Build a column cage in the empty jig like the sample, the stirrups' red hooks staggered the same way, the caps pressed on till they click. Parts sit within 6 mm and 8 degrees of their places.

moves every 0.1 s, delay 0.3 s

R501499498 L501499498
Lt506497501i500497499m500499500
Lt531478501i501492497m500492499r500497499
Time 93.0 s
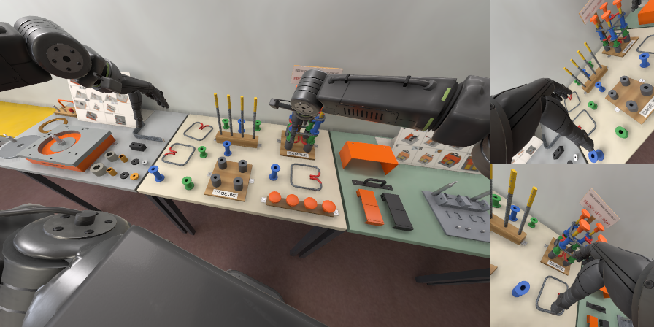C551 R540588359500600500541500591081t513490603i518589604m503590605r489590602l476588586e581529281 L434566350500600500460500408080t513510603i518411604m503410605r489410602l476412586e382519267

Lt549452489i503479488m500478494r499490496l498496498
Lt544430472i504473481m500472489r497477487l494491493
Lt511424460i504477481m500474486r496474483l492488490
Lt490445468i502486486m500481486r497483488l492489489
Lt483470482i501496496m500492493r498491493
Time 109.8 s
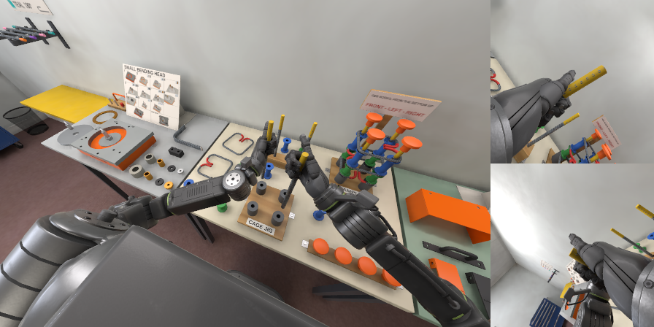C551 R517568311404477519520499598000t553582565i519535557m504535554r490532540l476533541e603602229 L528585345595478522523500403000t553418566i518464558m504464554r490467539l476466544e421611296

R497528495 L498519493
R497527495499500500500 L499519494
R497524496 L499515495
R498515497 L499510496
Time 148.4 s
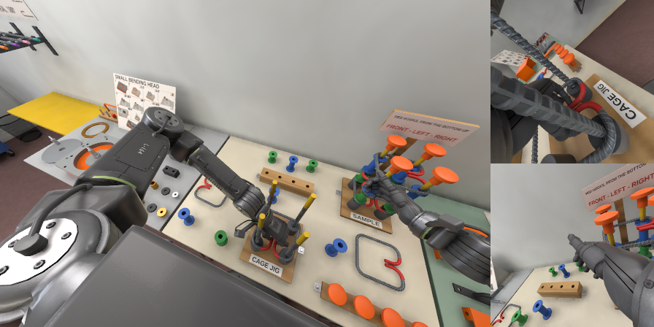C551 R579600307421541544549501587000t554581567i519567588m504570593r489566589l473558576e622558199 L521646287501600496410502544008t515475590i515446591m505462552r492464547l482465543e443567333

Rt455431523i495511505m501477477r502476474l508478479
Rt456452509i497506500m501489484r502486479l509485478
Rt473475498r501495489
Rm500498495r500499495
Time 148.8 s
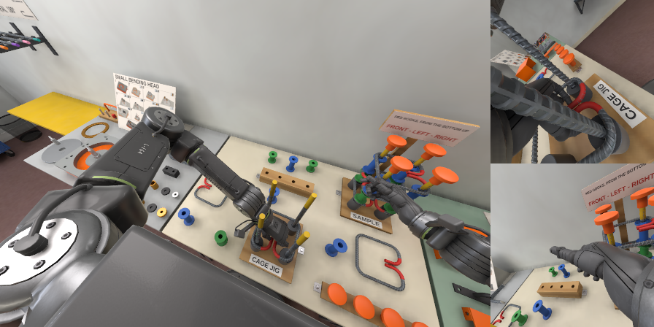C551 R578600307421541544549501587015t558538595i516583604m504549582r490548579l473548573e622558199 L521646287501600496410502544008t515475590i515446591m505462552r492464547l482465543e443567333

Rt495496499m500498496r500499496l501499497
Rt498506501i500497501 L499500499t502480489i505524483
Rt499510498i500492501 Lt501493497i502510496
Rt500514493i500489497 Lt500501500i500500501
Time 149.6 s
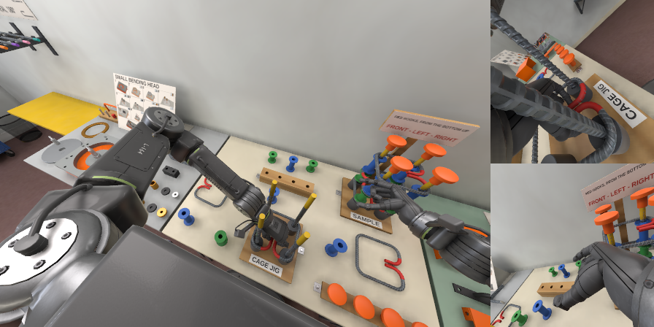C551 R578600307421541544549501587046t513500602i513581605m505536562r492534556l482532550e622558199 L521646287501600496410502544010t515476590i515445592m505462552r492464547l482465543e443567333

Rt500503499i500497499 Lt499508501i499492499m500501505r500500503
Rt500503499i500497499 Lt499506501i499494500m500502506r500502505l500502504
Rt501512498i502488497m500500498r500500498l500501499 Lt500502500m500501506r500501503l501503504
Rt500502500i500498500m501500500r500501500l500501500 Lt500499500i500501500m500500505r500502503l501502504
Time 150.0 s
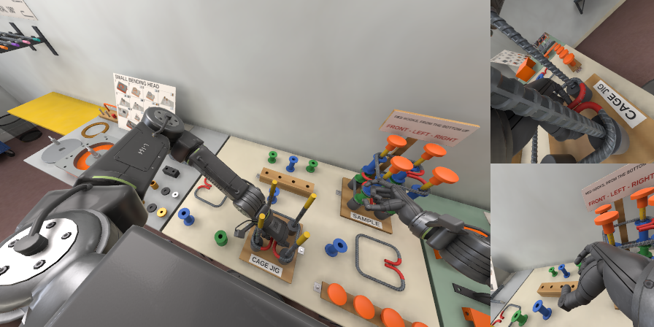C551 R578600307421541544549501587026t513513591i513567592m505536562r492534556l482532550e622558199 L521646287501600496410502544014t514479590i514442592m505462553r492464547l482465543e443567333

Rt501511498i502489497m500500498r500500498l500501499 Li500501500r500502503l501500503
R498500500t499495501i499505502m500500501r500500501l500500501 L499497500
R496502502500501499500 L498486500m500500501r500500502l500500501
R493505506500502499500i499507502 L496474501l500500501
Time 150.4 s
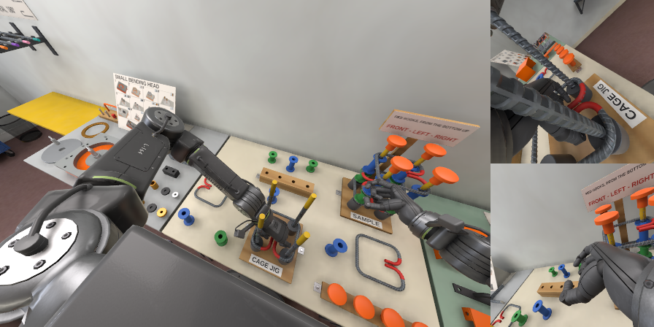C551 R578600307421541544549501587016t514520590i514560590m505536561r492534555l482533549e622558199 L521646287501600496410502544021t514485590i513437592m505464560r492466552l482468547e443567333

R491509509499503499500t500496500 L488463505499500501500r500499501l500500501e491462504
R489511512499504499500 L478459509e481452502
R487513515499505498500 L469458514e467452497
R486514517499506498500 L464460516e453463490
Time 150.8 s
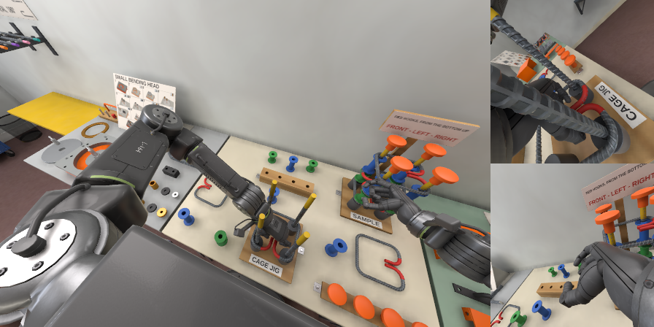C551 R578600308421542545550500587021t513516590i513564592m505536562r492534556l482533550e622559200 L521642288501600496410502544020t514484591i514437592m505464562r492467554l482467549e443564333

R487514518499506498500 L461461518500499500500e442473483
R489514518499506498500 L461465519499498500500e438485477
R492514519499505497500 L465475524497494501500e442495475
R493515520499506497500 L470489531495490502500e451505476
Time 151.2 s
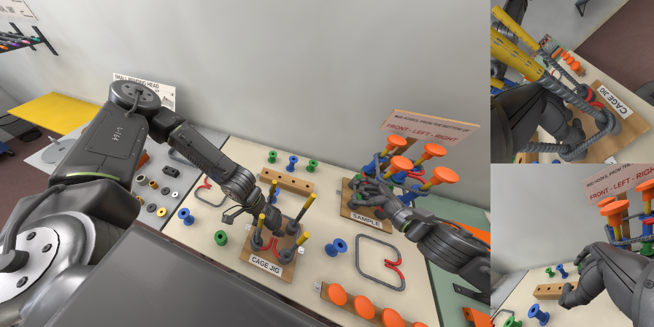C551 R574605312424544548554501584023t513515590i514564591m505536562r492534556l482533550e621565205 L512629292500600496410502544020t514484591i514437592m505464562r492466555l482467550e433550333

R495515522498506497500 L475501540493485503500e462512478
R496516524498507498500 L478508548491481504500e471513482
R498516525498507498500 L481511554490479504500
R500515524498507498500 L484510558490478503500
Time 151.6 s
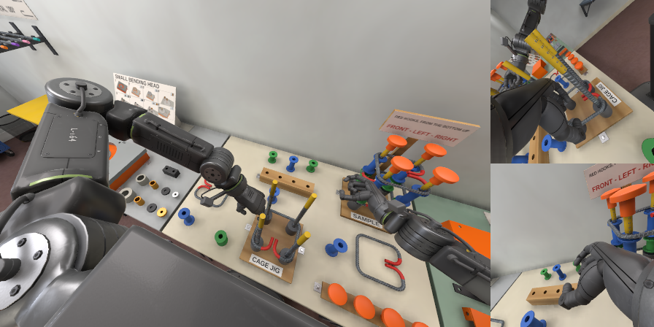C551 R572610319428546552559500581023t513514590i514564591m505536562r492534556l482533550e621571213 L501620300500600493408503539020t514484591i514437592m505464562r492466555l482467550e414547325

R501513522498506498500 L488509560491478502500
R502513521499506498500 L491509561491478501500
R503513521499506497500 L494509561491478500500
R504514523499506497500 L497509562490478500500e513508509
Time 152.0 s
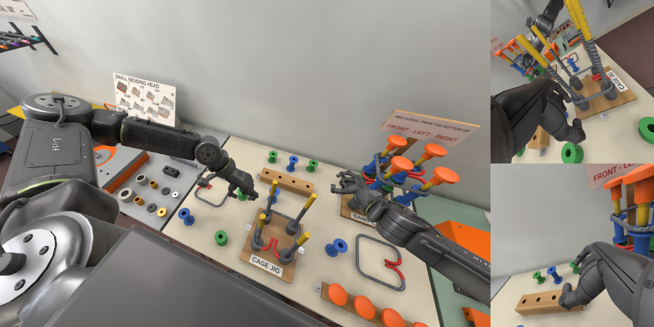C551 R571615328434549556565501576023t513514590i514564591m505536562r492534556l482533550e619577221 L495622316499598482401502517020t514484591i514437592m505464562r492466555l482467550e405551320

R505514524498506498500 L500509561490478499500e518508512
R506514525498506498500 L502510560491478499500
R507514524498507498500 L506510558491478498500
R508514524498507498500 L508510555491478497500
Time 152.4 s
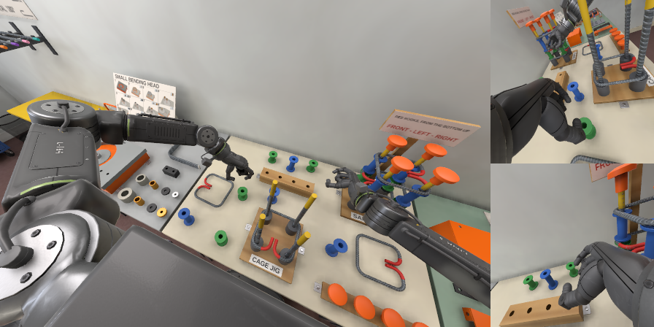C551 R573620335439552560570500572023t513514590i514564591m505536562r492534556l482533550e617581227 L493625337504596471400502491020t514484591i514437592m505464562r492466555l482467550e406554320

R509514524498507498500 L511511552491478497500
R509514524498507498500 L513511549492478496500
R509515524498507497500e487505525 L516512546492478496500
R509516523497508497500e486505525 L519513543493478495500e531526508
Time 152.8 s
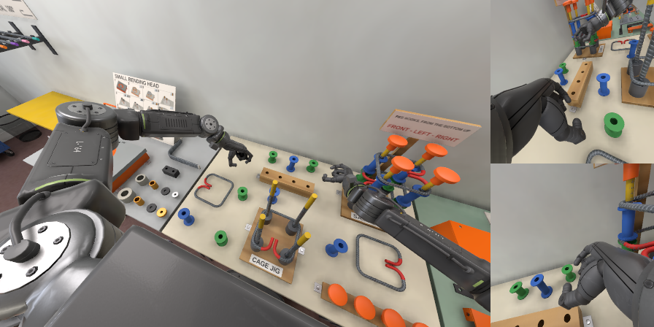C551 R575625344444554563575500566023t513514590i514564591m505536562r492534556l482533550e613585234 L494628356514591462406501467020t514484591i514437592m505464562r492466555l482467550e413558324

R509516523497508497500 L521514538493478495500e531528506
R508517522497508498500 L523515534493478494500e531531503
R508518521497508498500 L525516529493478494500e532530502
R507519520497509498500 L528517526494478493500e533530500
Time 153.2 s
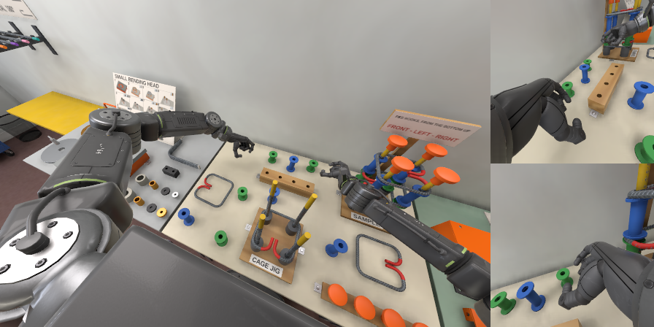C551 R578630352451558565580500560023t513514590i514564591m505536562r492534556l482533550e609587242 L499632372529586458417501445020t514484591i514437592m505464562r492466555l482467550e423565328

R505520517497509498500 L531519521494478493500e533529498
R502520515497509498500 L534520518495478492500
R500518511497508498500 L535520513495478492500
R499516508498507498500 L535519509496479492500
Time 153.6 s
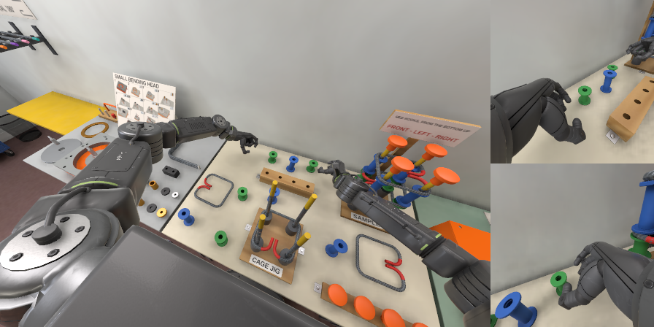C551 R581637360458561567585500553023t513514590i514564591m505536562r492534556l482533550e603590249 L508637383545580460433500426020t514484591i514437592m505464562r492466555l482467550e432574328

R498513504498505498500 L531516505497482493500
R498510503498504499500 L525512502498486495500
R498505501 L516507500
L508503498
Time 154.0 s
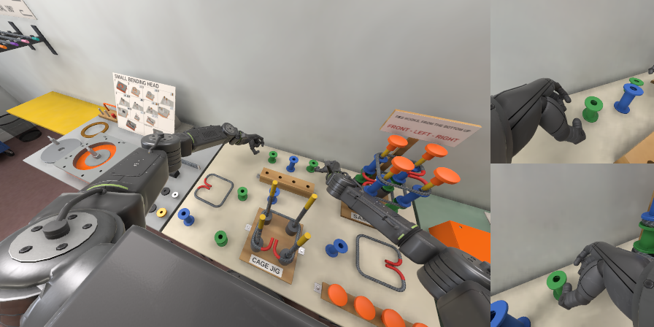C551 R582643365466564569589500545023t513514590i514564591m505536562r492534556l482533550e597593255 L519643389561573468453500412020t514484591i514437592m505464562r492466555l482467550e442582327

L502501498500499499500
hold
L500499498
hold
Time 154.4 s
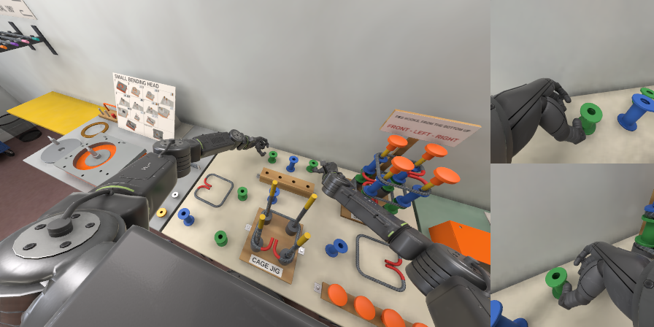C551 R582646366468566569591500542023t513514590i514564591m505536562r492534556l482533550e594595257 L525647391567569474464500407020t514484591i514437592m505464562r492466555l482467550e447586326

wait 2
R501499499 L501497498
hold
L501498498
hold
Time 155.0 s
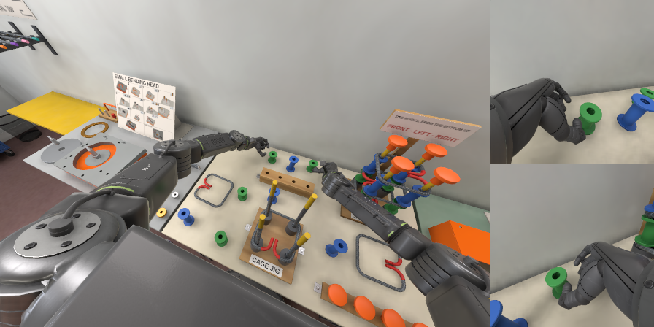C551 R582646366469566569591500542023t513514590i514564591m505536562r492534556l482533550e594595257 L526647390568569474464500407020t514484591i514437592m505464562r492466555l482467550e447586325

hold
hold
R498509502 L503508496
R497519506501500500500 L507518494
R494523510 L511522492
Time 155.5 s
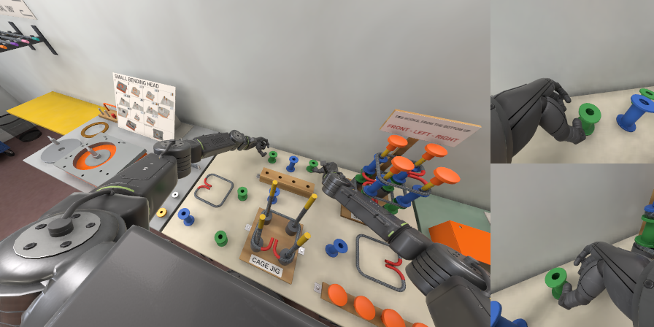C551 R582646366468566569591500542023t513514590i514564591m505536562r492534556l482533550e594595257 L526647390568569474464500407020t514484591i514437592m505464562r492466555l482467550e447586326

R493520513 L515520492500499501500
R492514515500501500500 L517513492
R492508515 L517507492
R494503510 L512503493
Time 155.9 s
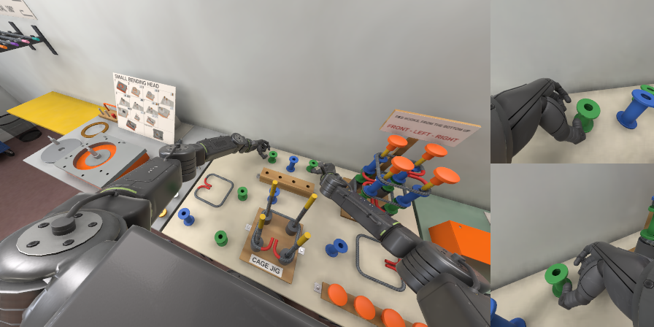C551 R581651368468565569591500542023t513514590i514564591m505536562r492534556l482533550e590597259 L528651389568569474464500407020t514484591i514437592m505464562r492466555l482467550e452589324

L506500495
hold
hold
R500499499
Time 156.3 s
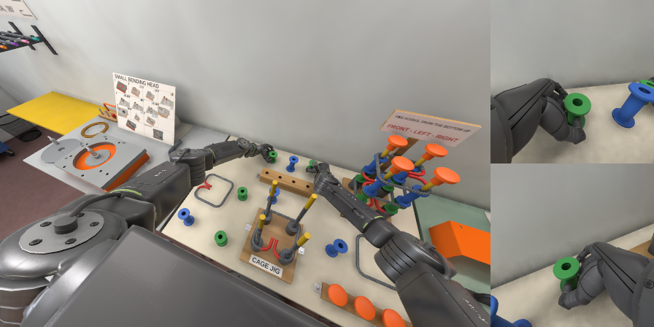C551 R579655373469565569591500541023t513514590i514564591m505536562r492534556l482533550e582598264 L533655387567569474465500406020t514484591i514437592m505464562r492466555l482467550e457591322

hold
hold
hold
Rt501505500i501494500 Lt501494500i501506500
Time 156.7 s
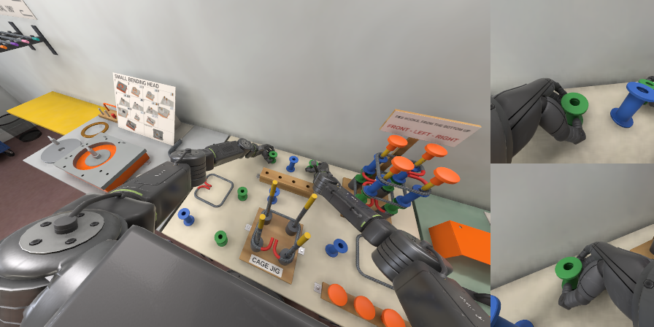C551 R579655373469565569591500541023t513514590i514564591m505536562r492534556l482533550e582598265 L534655387567569474465500406020t514484591i514437592m505464562r492466555l482467550e457591322

Rt501511500i501489500 Lt501489500i501511500
Rt501511500i501488500 Lt500494500i500504500
Ri501495500 Lt500498499i500502499m500500499r500500499l500500499
Rt500503501i500499500 Lt500499498i500502498m500500497r500500497l500500498
Rt499496499i500497498m500500499r500500499l500500499 Li501503498
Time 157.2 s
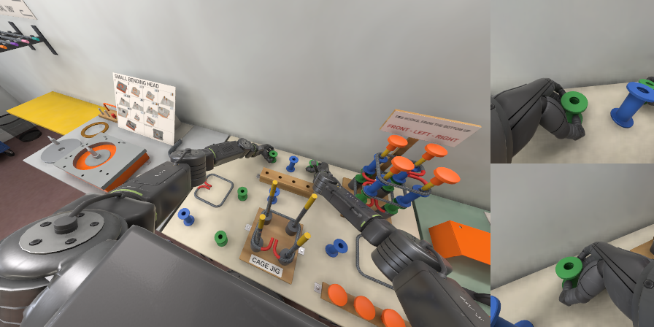C551 R579655373469565569591500541013t514521590i514557592m505536562r492534556l482533550e582598265 L534655387567569474465500406011t514478591i514444592m505464562r492466555l482467550e457591322

Rt500497498i501495497m500500497r500500497l501500498 Lt501497499i501504499m500500497l501500498
Lt501496499m500500497r500500498l501500498
Rt501503499i501495499m500500497l501500498 Lr500500498
Ri500497500m500500497r500500498l500500498 Lt500496499i500504499m500500497r500500498l500500498
